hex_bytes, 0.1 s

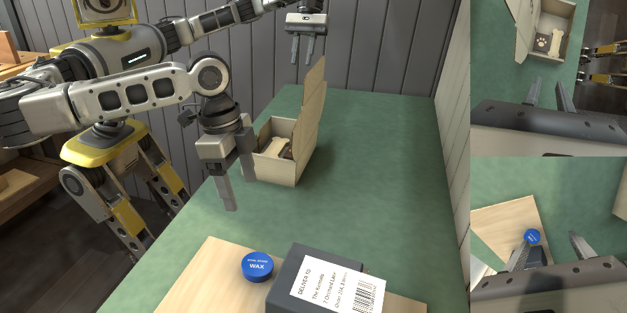R -6 365 489, 20 98 -8, 41 -1 91, 77. L 173 281 964, -18 91 -38, -91 0 42, 29. Base. Camera 492, -2 52 85, 100 4 0

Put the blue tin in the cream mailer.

76872489F8038138004D7800800800800800800BCD800800800
